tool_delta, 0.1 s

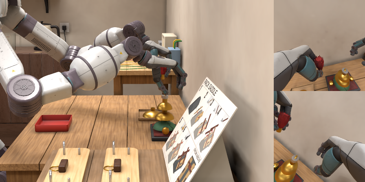R 145 361 1691, 33 94 8, 92 -34 21, 41, tips 21 27 153, 34 88 155, 9 88 154. L 117 341 1910, 6 91 -40, -99 2 -12, 0, tips 21 -45 153, 24 -74 154, 9 -56 78. Base. Camera 590, 0 22 98, 100 0 0

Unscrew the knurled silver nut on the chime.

R541497500502498506500t500500500i500500500m500499500 L451495476501500497500t504480493i504521492m500500500 B500500500
